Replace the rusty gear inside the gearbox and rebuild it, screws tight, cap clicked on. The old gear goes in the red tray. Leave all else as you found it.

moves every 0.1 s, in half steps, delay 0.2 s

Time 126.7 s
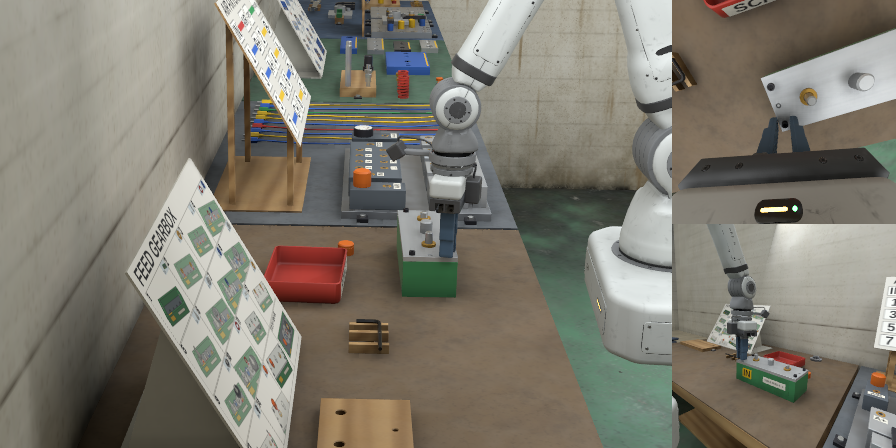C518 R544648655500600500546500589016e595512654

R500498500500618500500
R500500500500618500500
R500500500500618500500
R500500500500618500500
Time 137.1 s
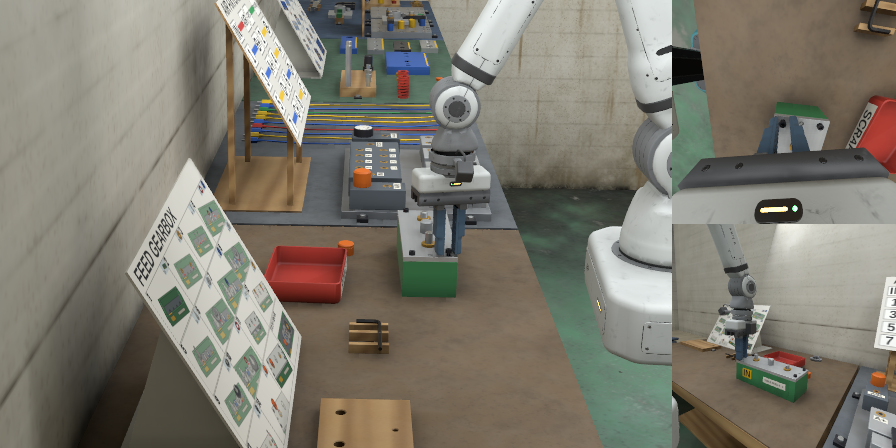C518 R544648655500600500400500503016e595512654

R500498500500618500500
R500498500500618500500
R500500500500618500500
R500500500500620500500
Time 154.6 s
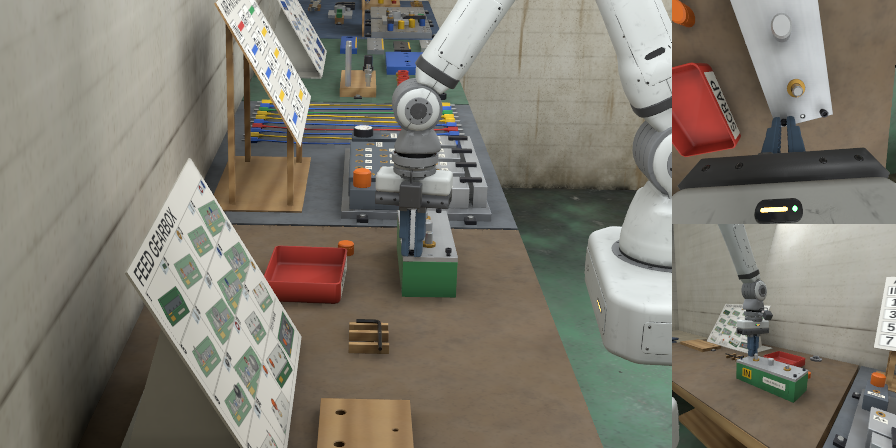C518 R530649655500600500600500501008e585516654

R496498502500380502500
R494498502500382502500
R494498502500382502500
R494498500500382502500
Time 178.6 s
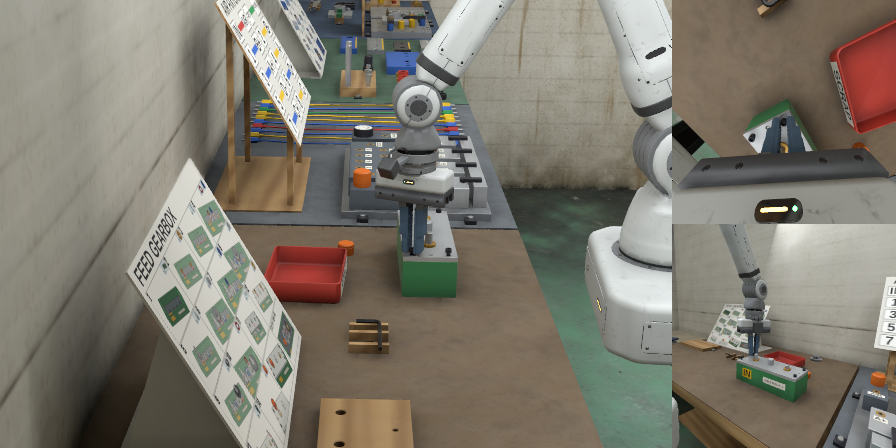C518 R530648656501600500402501522008e586515655

R498496496498380500500
R498496496498382500500
R498498496500382500500
R500498496500390500500
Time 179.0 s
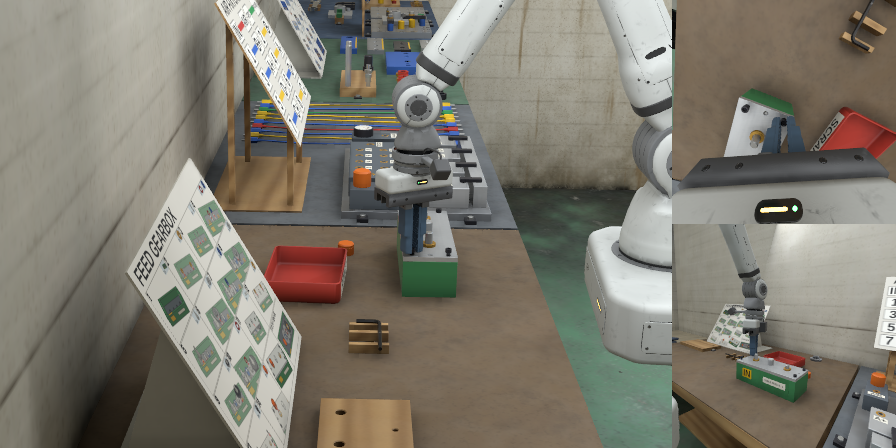C518 R530647656500600500423500437008e587515655

R500498498498430500500
hold
R500500500500496500500
hold
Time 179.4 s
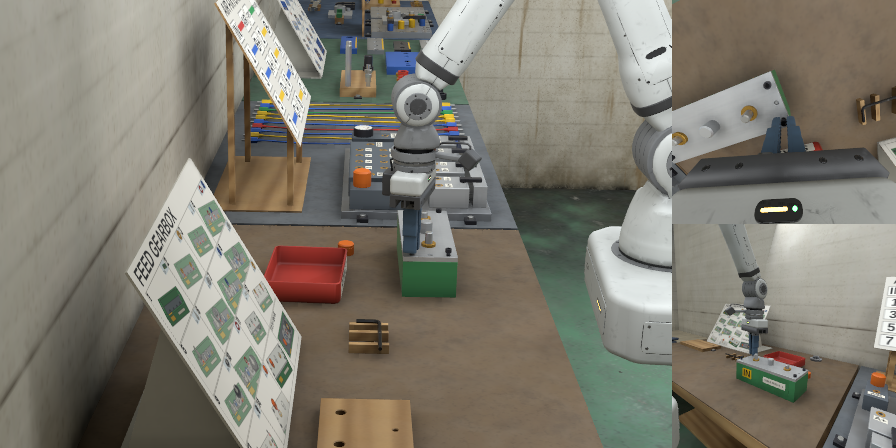C518 R530647655500600500476500403008e587515655

hold
R500502500
R500504500500500500513
hold
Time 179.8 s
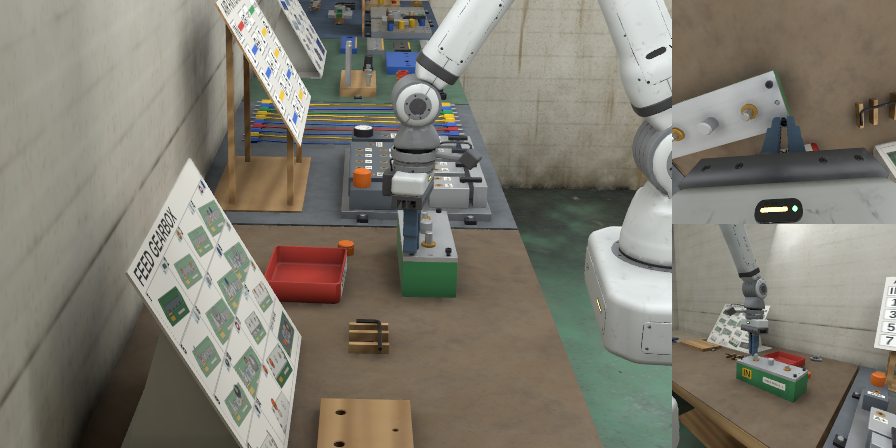C518 R530647655500600500476500403008e586515654

hold
hold
hold
hold
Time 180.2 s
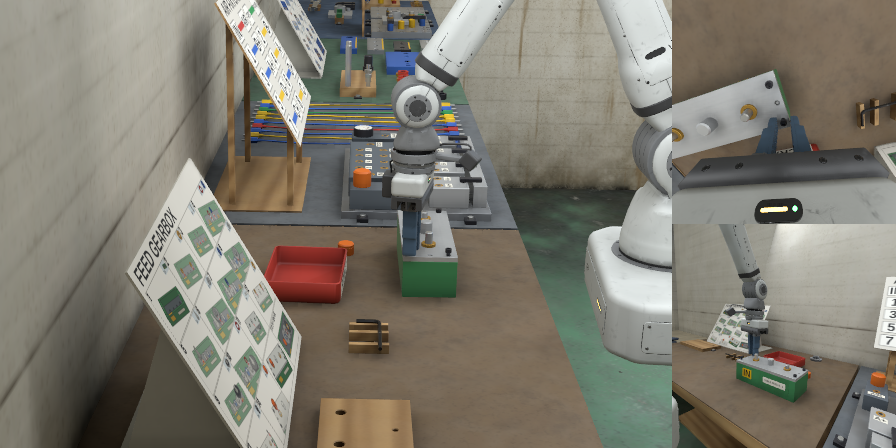C518 R530648655500600500476500403021e586515654

R500488500
R500478500500502500500
R502474502500510500500
R500474504500522500500
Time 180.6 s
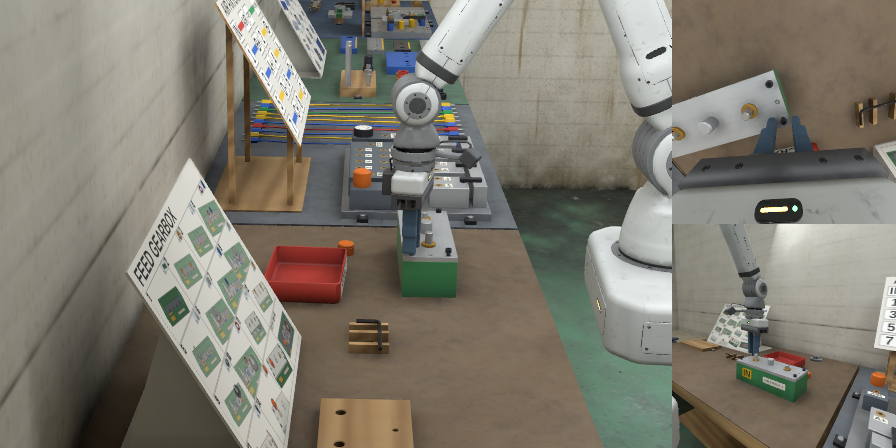C518 R530646655500600500476500403021e588515655

R500476512500548500500
R500480518500578500500
R502484526500598500500
R502490532500606500500
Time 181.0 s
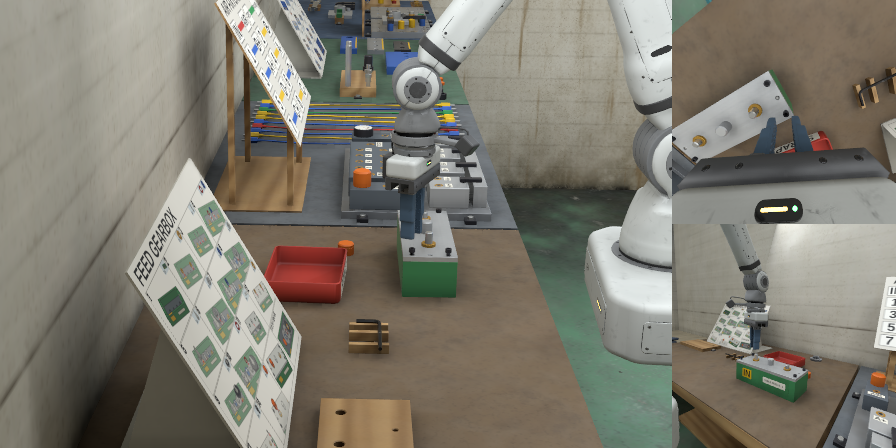C518 R530640658500600500443500418021e592513655

R502492534500610500500
R502494532500612500500
R502496532500612500500
R500498534500610500500
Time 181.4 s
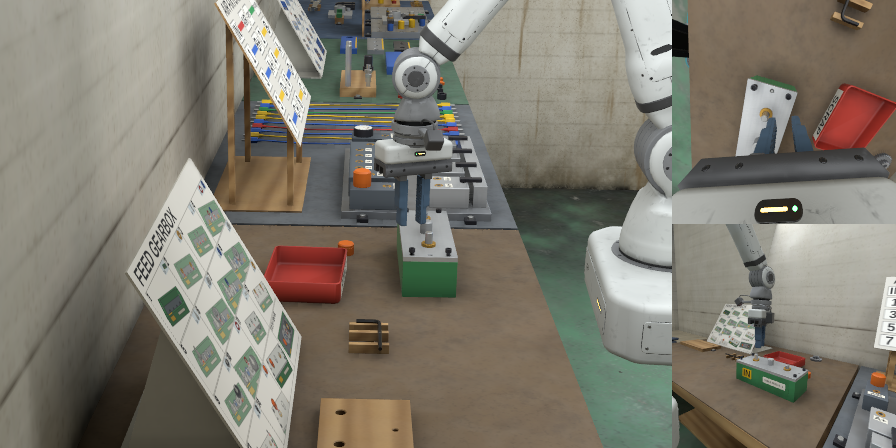C518 R530639665500600500401500486021e594512658

R500500534500610500500
R502500532500612498500
R502500534500612498500
R500500534502610500500
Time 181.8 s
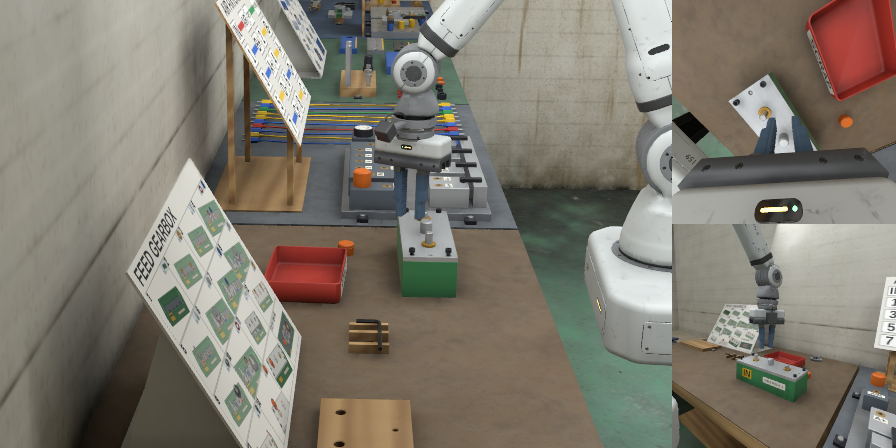C518 R530638672500600499424500565021e593513660

R500502534502610500500
R502502532500612500500
R502502532500612500500
R502502534500610500500
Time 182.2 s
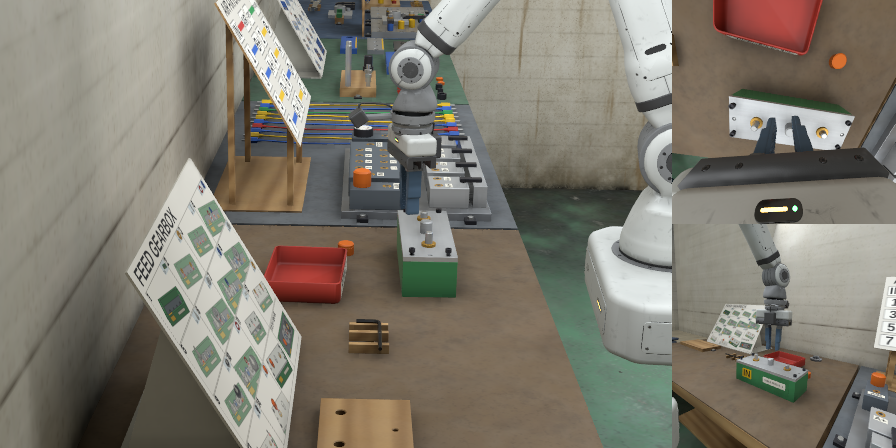C518 R530639679500600500497500600021e593513663

R502502534500610500500
R500500534500612500500
R500500532500612500500
R502502532500612500500
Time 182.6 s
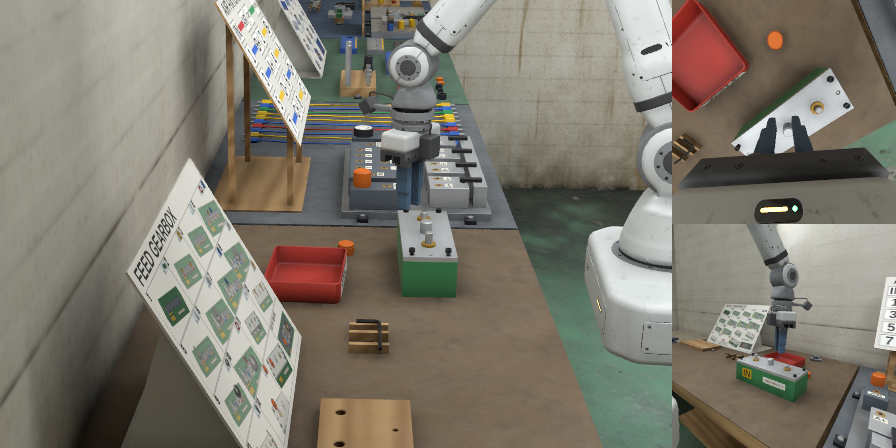C518 R530639687500600500573500569021e592514666

R502504532500610500500
R502502534500610500500
R502502534500612500500
R502504534502612500500
